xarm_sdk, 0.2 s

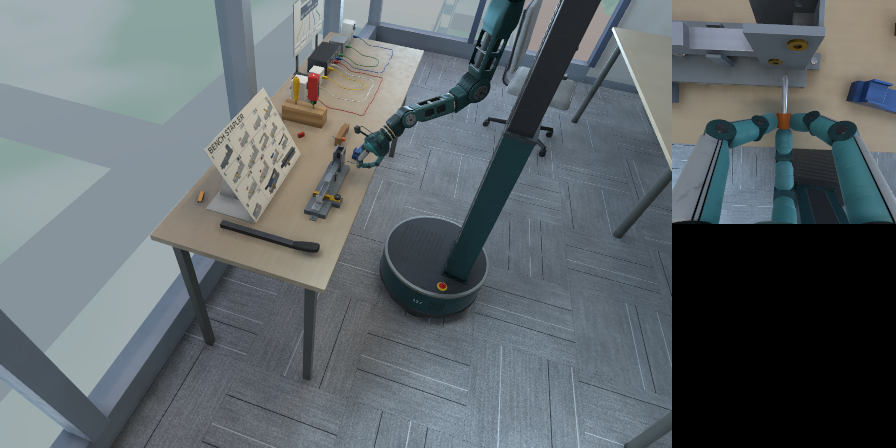R 375 267 64, 39 7 -92, -30 -93 -20, 8, tips 0 -16 152, 13 7 152, -5 3 148. Base. Camera -8 1458 1024, 25 -64 -72, -90 -43 7
arm.set_servo_cartesian([375.3, 267.0, 64.5, -167.7, -20.1, -22.0])
arm.set_gripper_position(46)
arm.move_thumb(0.0, -16.0, 151.8)
arm.move_index(12.9, 7.5, 152.0)
arm.move_middle(-5.2, 3.0, 147.9)
base.move(0.0, 0.0, 0.0)

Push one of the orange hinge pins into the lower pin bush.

arm.set_servo_cartesian([377.1, 277.2, 55.4, -167.7, -20.0, -22.3])
arm.set_gripper_position(0)
arm.move_thumb(0.0, -6.1, 147.9)
arm.move_index(1.2, -1.4, 146.0)
arm.move_middle(-1.5, 0.7, 145.7)
base.move(-0.1, 0.0, 0.0)
